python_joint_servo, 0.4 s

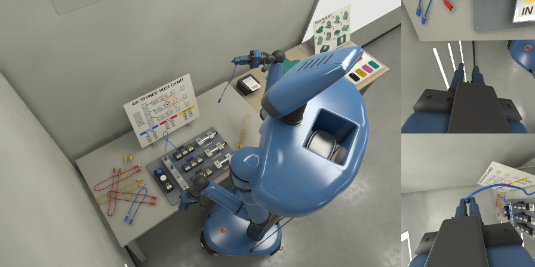R joints 63 21 129 95 -99 55, 421 -403 486, 81 58 -10, -2 -13 -99, 11. L joints 6 -28 140 -23 -98 -52, 293 324 121, 18 41 -90, -60 -68 -43, 22. Torso joints 709. Base. Camera 19 703 1586, 25 -47 -85, -85 -52 4
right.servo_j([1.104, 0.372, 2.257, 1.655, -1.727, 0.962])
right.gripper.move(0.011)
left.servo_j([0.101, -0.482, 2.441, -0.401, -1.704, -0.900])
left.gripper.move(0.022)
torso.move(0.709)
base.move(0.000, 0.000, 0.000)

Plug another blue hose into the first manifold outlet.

right.servo_j([1.083, 0.479, 2.348, 1.662, -1.720, 0.972])
right.gripper.move(0.000)
